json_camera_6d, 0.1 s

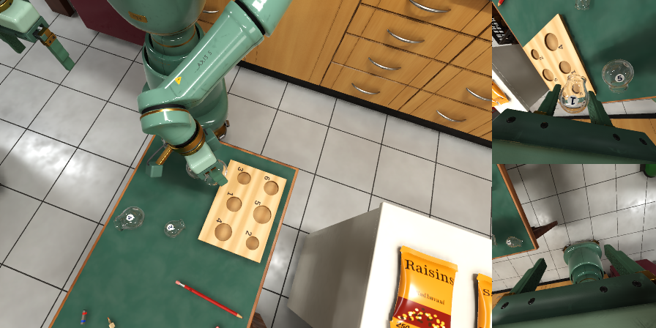R -428 -230 560, -4 34 94, -94 -34 8, 110. L -66 17 606, 32 48 81, -45 -68 58, 49. Camera 690, 4 -35 -94
{"right": {"position": [-0.428, -0.230, 0.560], "rotation": [-0.342, 0.877, -0.338, -0.939, -0.335, 0.080], "gripper": 0.110}, "left": {"position": [-0.066, 0.017, 0.606], "rotation": [-0.835, 0.551, 0.003, -0.446, -0.680, 0.582], "gripper": 0.049}}

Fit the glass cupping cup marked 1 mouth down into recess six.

{"right": {"position": [-0.428, -0.230, 0.560], "rotation": [-0.342, 0.877, -0.339, -0.939, -0.335, 0.080], "gripper": 0.110}, "left": {"position": [-0.038, 0.019, 0.607], "rotation": [-0.861, 0.488, 0.142, -0.318, -0.736, 0.597], "gripper": 0.038}}
